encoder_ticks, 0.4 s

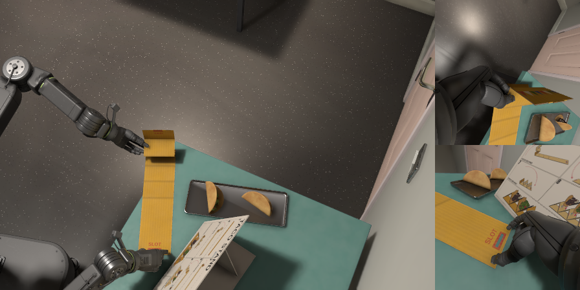R joints 76 10 -64 67 59 -63 50, 651 64 12, -7 41 -91, 98 17 0, 43, tips 15 1 105, 14 76 106, 5 37 61, -8 34 54, -18 33 49. L joints -32 99 30 116 -118 51 13, 551 402 59, 94 -25 -23, 8 -48 87, 0, tips 13 -33 104, 16 -42 105, 4 -42 104, -11 -38 102, -23 -40 92. Torso joints 522. Base. Camera 931 -433 1592, -8 49 -87, 99 17 0
2916,2165,1317,2811,2717,1333,2617,43,15,1,105,14,76,106,5,37,61,-8,34,54,-18,33,49,1683,3177,2390,3368,708,2633,2201,0,13,-33,104,16,-42,105,4,-42,104,-11,-38,102,-23,-40,92,522,0,0,2048

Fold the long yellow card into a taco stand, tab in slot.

2909,2158,1312,2797,2717,1336,2613,39,13,4,105,12,75,106,5,37,62,-8,34,55,-18,33,50,1714,3099,2400,3320,834,2588,2097,0,14,-52,96,16,-30,100,4,-38,102,-10,-36,101,-23,-40,92,521,0,0,2048
